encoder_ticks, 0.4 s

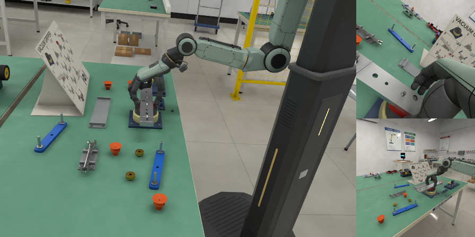R joints -60 -4 104 0 -61 0, 299 429 890, 1 3 -100, 49 87 3, 58, tips 20 17 149, 31 94 150, 9 94 150, -13 50 71. Torso joints 790. Base. Camera -645 1004 1432, 69 -54 -48, -56 -82 11
1360,2002,3227,2051,1354,2048,58,20,17,149,31,94,150,9,94,150,-13,50,71,790,0,0,2048

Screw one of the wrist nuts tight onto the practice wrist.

1360,2003,3228,2051,1352,2048,67,20,13,149,31,100,150,9,98,150,-13,49,79,790,0,0,2048
